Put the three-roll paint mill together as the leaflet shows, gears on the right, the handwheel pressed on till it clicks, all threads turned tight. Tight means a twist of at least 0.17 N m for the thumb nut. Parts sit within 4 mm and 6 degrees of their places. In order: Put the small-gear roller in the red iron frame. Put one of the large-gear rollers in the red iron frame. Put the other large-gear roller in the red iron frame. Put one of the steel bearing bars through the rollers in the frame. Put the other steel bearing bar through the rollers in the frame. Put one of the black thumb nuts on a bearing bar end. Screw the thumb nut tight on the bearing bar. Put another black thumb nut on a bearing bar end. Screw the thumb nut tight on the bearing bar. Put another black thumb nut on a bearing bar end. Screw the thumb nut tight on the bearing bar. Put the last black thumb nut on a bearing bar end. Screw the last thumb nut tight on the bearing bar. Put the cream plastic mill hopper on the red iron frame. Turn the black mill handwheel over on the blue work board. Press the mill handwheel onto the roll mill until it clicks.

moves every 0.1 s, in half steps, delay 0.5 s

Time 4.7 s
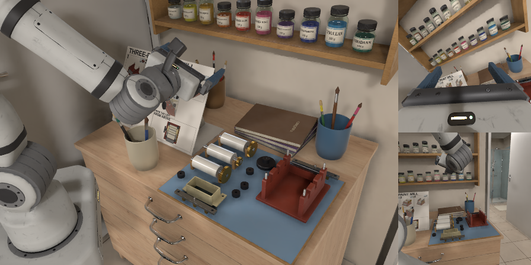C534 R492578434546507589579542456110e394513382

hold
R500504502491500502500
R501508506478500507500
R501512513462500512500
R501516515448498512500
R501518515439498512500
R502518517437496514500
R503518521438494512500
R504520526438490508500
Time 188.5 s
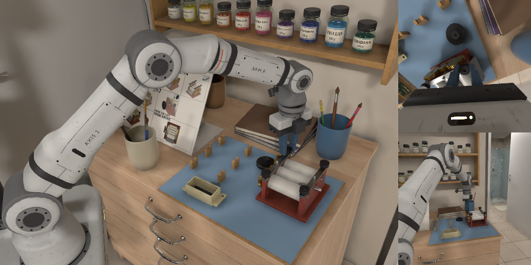C534 R550658448500600499594500534023e470568413

R498500500500520500500
R498500500500512500500
R498500500500508500500
hold
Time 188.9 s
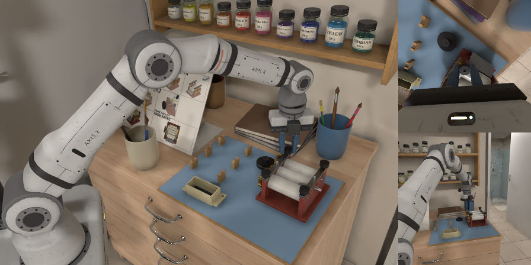C534 R550658448500600501600500495023e470568412

R498500500500504500500
hold
R498500500500504500500
hold
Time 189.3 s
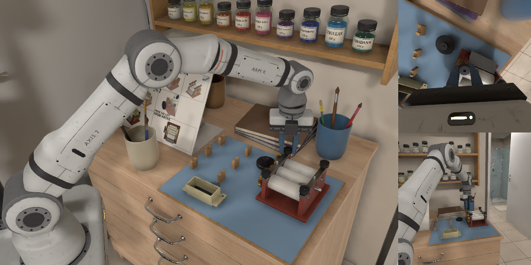C534 R550658448500600501599500485023e470567412

hold
R498500500500500500510
R498500500500500500509
hold
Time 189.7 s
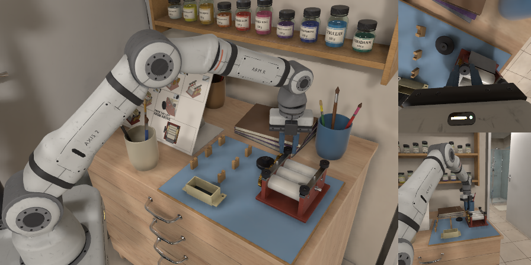C534 R550658448500600501599500483023e470567412

R500498500
hold
hold
hold
R498488500
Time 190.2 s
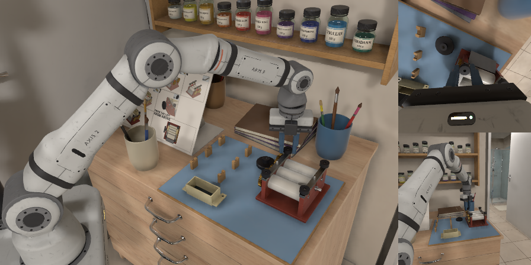C534 R550658448500600501598500483028e470567412

R496474499
R483462494500504498500
R464460489503508497540
R436464483507512496540
R415474476509516496540
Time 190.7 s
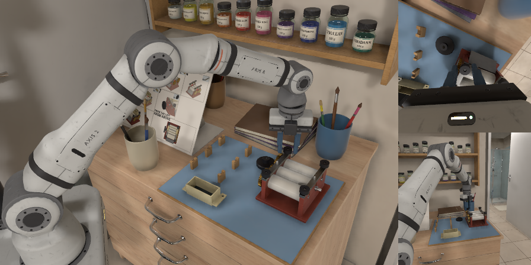C534 R550658448500600501598500483032e470567412

R400488470509520496540
R394502468510522494540
R391512468510522494540
R391518468511522497532
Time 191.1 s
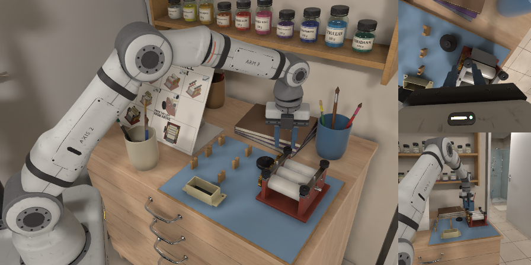C534 R544650446502600502598498479040e461557409

R393524466511522497500
R395530467511522497500
R400536470511520498500
R410540474511516498500
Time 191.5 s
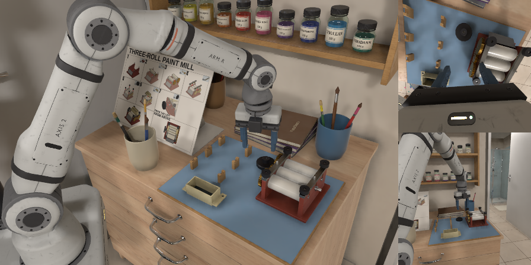C534 R522649440508599509593496464076e442543401

R429538479509514498500
R448532483506510499500
R473518492
R490506498
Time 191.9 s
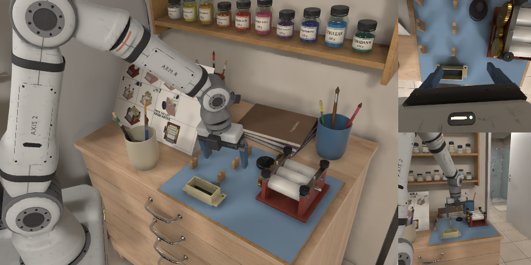C534 R502654433512598515587497450103e429537395

R498500500
hold
hold
hold
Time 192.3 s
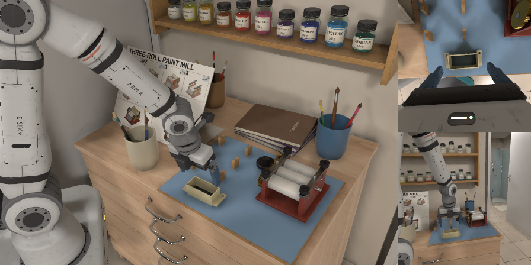C534 R485663428516597521581500441103e422535392

R503512503500502500500
R506526508
R508536510
R508540508
R508538508
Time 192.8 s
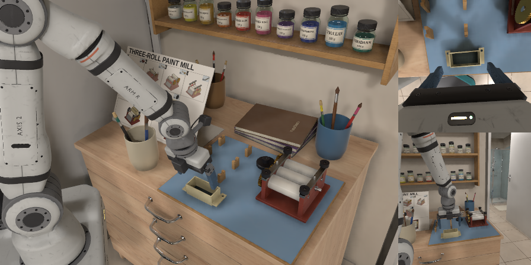C534 R485663427515597521581500441103e421535392

R506534508
R505526505
R503518503
R501508502
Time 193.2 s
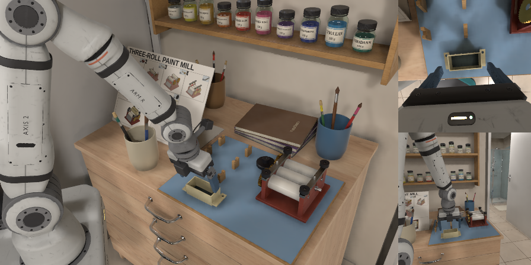C534 R486669429515597520580500440103e429537395

hold
hold
R500500500500500500460
R500500500500500500460
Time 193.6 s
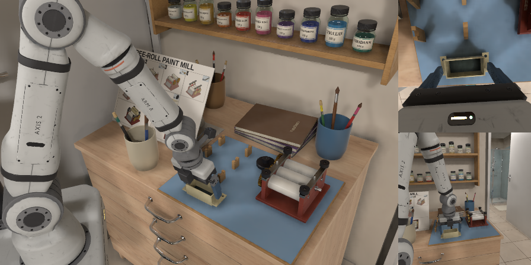C534 R487675430515597520580500440103e434539398

R500500500500500500460
R500498500500500500460
R498500500500500500460
R500500500500500500490
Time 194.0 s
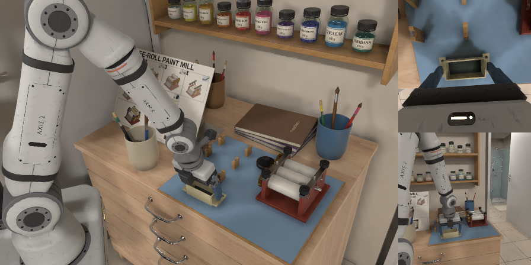C534 R488676431516597520580500440103e435540399

R500500500500500500490
R500500500502500500490
hold
hold
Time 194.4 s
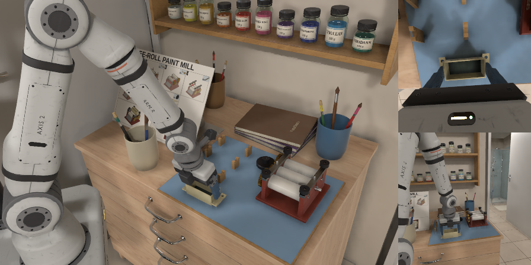C534 R488676431516597520580500440089e435540399

hold
hold
hold
R500490500
R500480500
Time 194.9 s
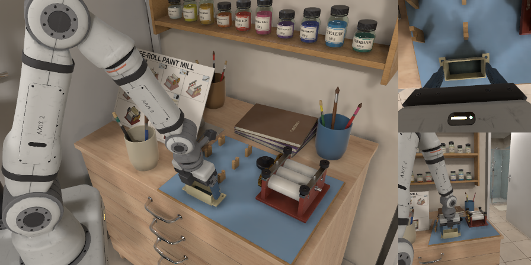C534 R488676431516597521580500440089e435540398

R502464499
R509450498
R521436497
R536428496
R559426494498502500500
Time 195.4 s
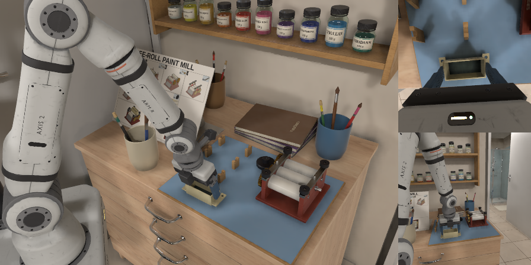C534 R488675431515597521580500440089e434539398

R579430488
R592438487
R600448487500502500500
R604460486
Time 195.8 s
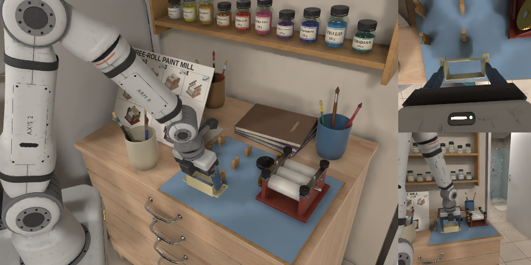C534 R491663430515596521580500440089e426536393

R609470485
R611484483500502498500
R609498485
R595516488
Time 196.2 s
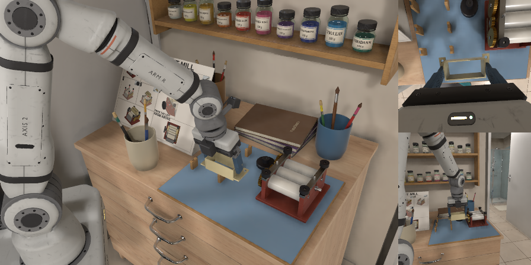C534 R508649428515597520580500439089e430537392

R578526490500502500500
R551530492
R530528495
R513516499
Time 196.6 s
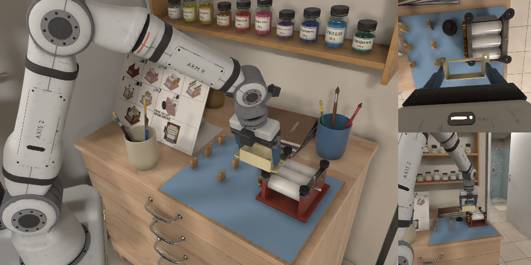C534 R532643425516597520579500438089e446544393

hold
hold
R498498500
hold
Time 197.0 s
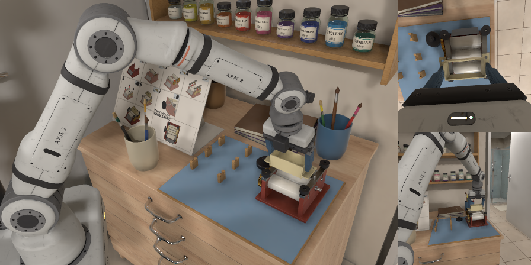C534 R547649424515597520578501438089e458551394

hold
R498502500
R496506501499500498500
R496508501
R498510501
R500510500
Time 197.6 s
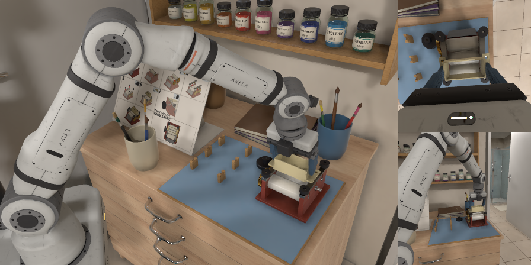C534 R548650424516597520578500438089e458551394

R500510500
R500510500
R500512500
R500510500
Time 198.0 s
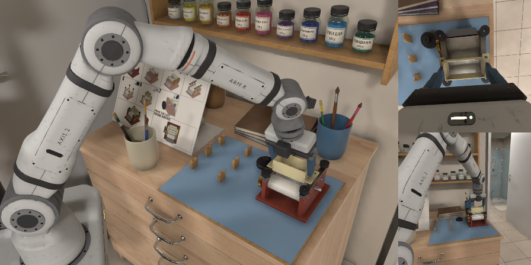C534 R547652424517597519578499438089e458551394

R498510500
R499508498
R500504498
R500504500
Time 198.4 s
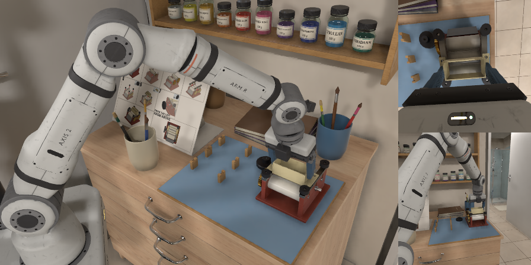C534 R548654424517597520578499438089e459552395

hold
hold
R500500500500500500500
hold
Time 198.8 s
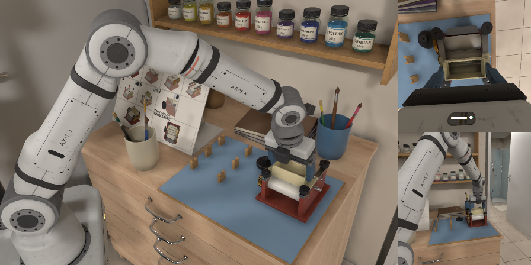C534 R547656424516597520578500437089e459553395

hold
hold
R500500500500500500511
hold
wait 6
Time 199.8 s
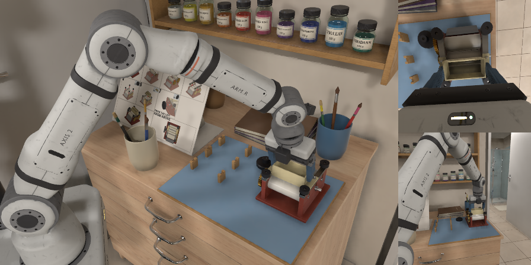C534 R548656424516597520578500437094e459553395

R497490497
R495478495499498498500
R493462494497490495500
R490454498495482495471
R489454503492466492500
R489462512487448487500
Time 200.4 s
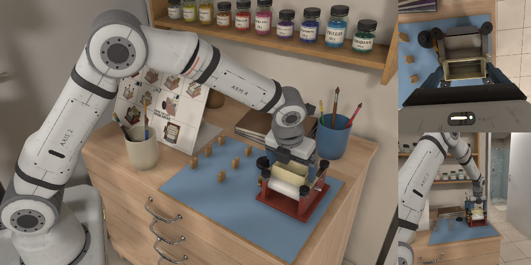C534 R548656424516597520578500437100e460553395

R492474517482434481500
R491484522478426480500
R491490522474424479500
R491496522474422481500
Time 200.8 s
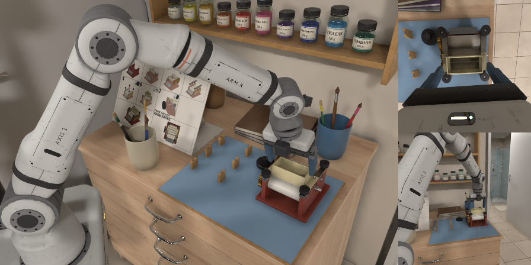C534 R546647423518597519584495446100e454548394

R492500523474422481500
R492500525473422483500
R490500524471424485500
R491504522469424484500
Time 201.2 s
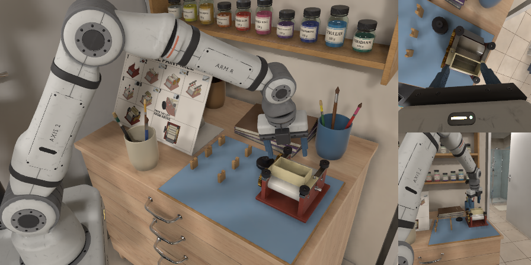C534 R544642427523596515597478496071e449546396

R492506523469424484500
R492506523468424486500
R491508522466424488500
R490508524466424488500
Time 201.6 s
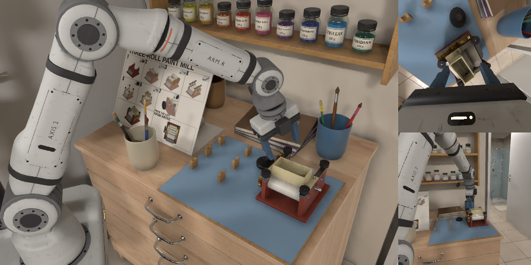C534 R542642432528595511578471555071e446545398

R491510522465424490500
R491510522464426489500
R492512523461426491500
R492512525461426493500
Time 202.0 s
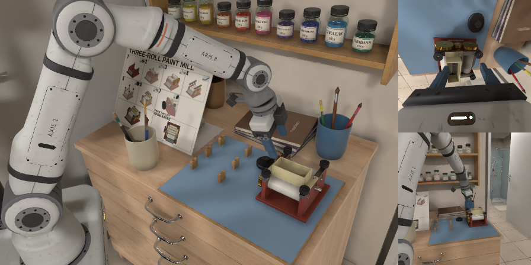C534 R540644437534594507530482594071e444544401

R491514522461428493500
R491516522459428492500
R491516522458428494500
R492516523458428496500
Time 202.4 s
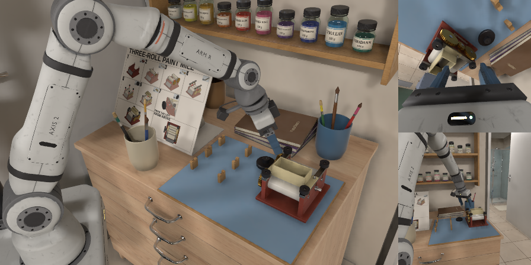C534 R538646442540592503473509596071e443545404

R491516522456430496500
R491518522454430495500
R490522524453430497500
R491524522453432499500
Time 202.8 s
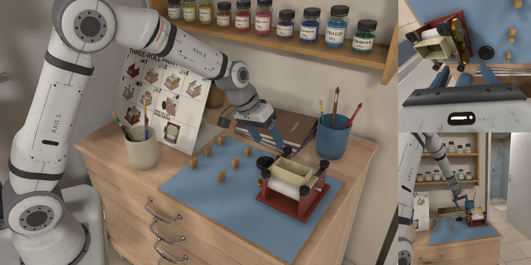C534 R536649447545589498429537560071e443546408

R491524522453432499500
R492524523451432500500
R492528525451432500500
R490530524451434500500
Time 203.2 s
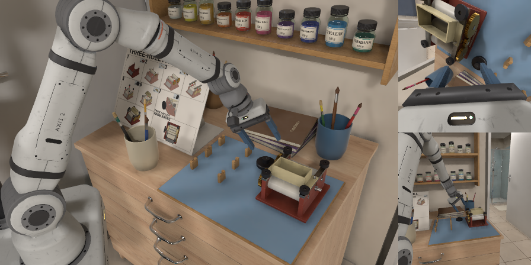C534 R534653452550586494414550501071e444547413

R491534522450438502500
R491538520452442503500
R494538517460452503500
R495530513471464501500
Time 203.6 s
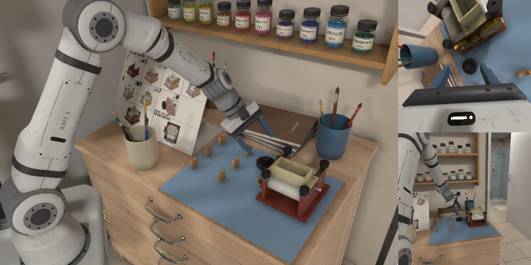C534 R532658456554584490426542448071e445549417

R496516507484480500500
hold
hold
hold
